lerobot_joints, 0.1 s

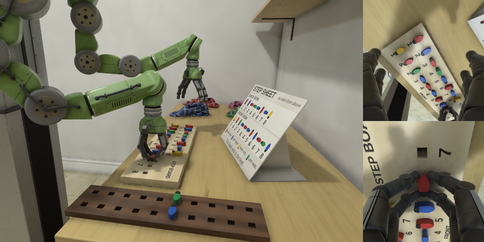R joints -27 -33 60 78 132 132 -12, 368 -53 41, 0 0 -100, -98 17 0, 8, tips 19 -12 147, 18 12 146, -18 12 147, -18 -12 147. L joints 15 -4 76 43 115 154 -123, 520 312 188, 0 0 -100, 73 -68 0, 126, tips 18 74 147, 18 -74 147, -18 -74 147, -18 74 147. Torso joints 719. Base. Camera 457 -802 379, 1 96 -27, 100 -1 1
{"right_j1.pos": -26.7, "right_j2.pos": -33.0, "right_j3.pos": 59.8, "right_j4.pos": 77.9, "right_j5.pos": 131.6, "right_j6.pos": 132.1, "right_j7.pos": -11.7, "right_grip.pos": 6, "right_thumb_x.pos": 18.5, "right_thumb_y.pos": -11.9, "right_thumb_z.pos": 146.5, "right_index_x.pos": 18.4, "right_index_y.pos": 12.2, "right_index_z.pos": 146.4, "right_middle_x.pos": -18.4, "right_middle_y.pos": 12.2, "right_middle_z.pos": 146.9, "right_ring_x.pos": -18.4, "right_ring_y.pos": -11.7, "right_ring_z.pos": 146.8, "left_j1.pos": 14.7, "left_j2.pos": -3.6, "left_j3.pos": 76.4, "left_j4.pos": 42.6, "left_j5.pos": 114.7, "left_j6.pos": 154.3, "left_j7.pos": -123.2, "left_grip.pos": 100, "left_thumb_x.pos": 18.4, "left_thumb_y.pos": 74.0, "left_thumb_z.pos": 146.6, "left_index_x.pos": 18.4, "left_index_y.pos": -74.1, "left_index_z.pos": 146.5, "left_middle_x.pos": -18.4, "left_middle_y.pos": -74.1, "left_middle_z.pos": 146.5, "left_ring_x.pos": -18.4, "left_ring_y.pos": 74.1, "left_ring_z.pos": 146.5, "t1.pos": 719.5, "forward.pos": 0.0, "left.pos": 0.0, "turn_left.pos": 0.0}

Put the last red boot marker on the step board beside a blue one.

{"right_j1.pos": -26.6, "right_j2.pos": -32.9, "right_j3.pos": 59.9, "right_j4.pos": 77.7, "right_j5.pos": 131.6, "right_j6.pos": 132.2, "right_j7.pos": -11.9, "right_grip.pos": 8, "right_thumb_x.pos": 18.5, "right_thumb_y.pos": -13.3, "right_thumb_z.pos": 146.5, "right_index_x.pos": 18.4, "right_index_y.pos": 14.1, "right_index_z.pos": 146.3, "right_middle_x.pos": -18.4, "right_middle_y.pos": 14.1, "right_middle_z.pos": 146.9, "right_ring_x.pos": -18.4, "right_ring_y.pos": -13.1, "right_ring_z.pos": 146.8, "left_j1.pos": 14.7, "left_j2.pos": -3.6, "left_j3.pos": 76.4, "left_j4.pos": 42.5, "left_j5.pos": 114.7, "left_j6.pos": 154.3, "left_j7.pos": -123.2, "left_grip.pos": 100, "left_thumb_x.pos": 18.4, "left_thumb_y.pos": 74.0, "left_thumb_z.pos": 146.6, "left_index_x.pos": 18.4, "left_index_y.pos": -74.1, "left_index_z.pos": 146.5, "left_middle_x.pos": -18.4, "left_middle_y.pos": -74.1, "left_middle_z.pos": 146.5, "left_ring_x.pos": -18.4, "left_ring_y.pos": 74.1, "left_ring_z.pos": 146.5, "t1.pos": 719.5, "forward.pos": 0.0, "left.pos": -0.1, "turn_left.pos": 0.0}
